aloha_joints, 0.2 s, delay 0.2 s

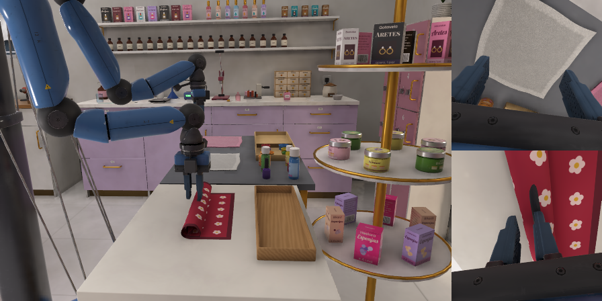R joints -8 0 93 0 -93 114, 433 -164 50, 0 0 -100, 96 -27 0, 22. L joints 11 16 99 0 -115 -11, 511 301 196, 0 0 -100, 0 100 0, 94. Torso joints 795. Base. Camera 348 -1055 407, 19 95 -25, 98 -20 -2
[0.195, 0.277, 1.726, 0.000, -2.003, -0.195, 1.00, -0.145, 0.000, 1.616, 0.002, -1.615, 1.994, 0.23, 0.795, 0.000, 0.000, 0.000]

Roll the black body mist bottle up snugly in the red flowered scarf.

[0.195, 0.278, 1.723, 0.000, -2.002, -0.195, 1.00, -0.096, 0.131, 1.456, 0.002, -1.588, 1.945, 0.24, 0.795, 0.000, 0.000, 0.000]
